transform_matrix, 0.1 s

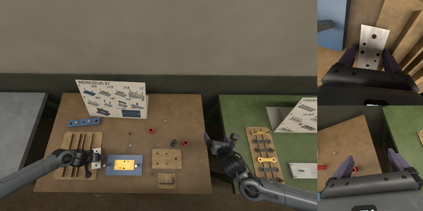R 311 -301 235, 62 -10 -78, -15 -99 0, 94. L 208 402 25, 0 0 -100, -14 99 0, 71. Base. Head 0 69. Camera 216 0 951, 36 0 -93, 0 -100 0
right matrix: 0.769 -0.150 0.622 0.311 -0.115 -0.989 -0.098 -0.301 0.629 0.004 -0.777 0.235; gripper: 0.094
left matrix: -0.991 -0.135 -0.001 0.208 -0.135 0.991 0.003 0.402 0.001 0.004 -1.000 0.025; gripper: 0.071
base: 0.000 0.000 0.000
head: -0.001 1.202

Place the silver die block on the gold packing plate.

right matrix: 0.769 -0.150 0.622 0.311 -0.114 -0.989 -0.098 -0.302 0.629 0.004 -0.777 0.236
left matrix: -0.991 -0.135 -0.001 0.208 -0.135 0.991 0.003 0.402 0.000 0.003 -1.000 0.025; gripper: 0.031
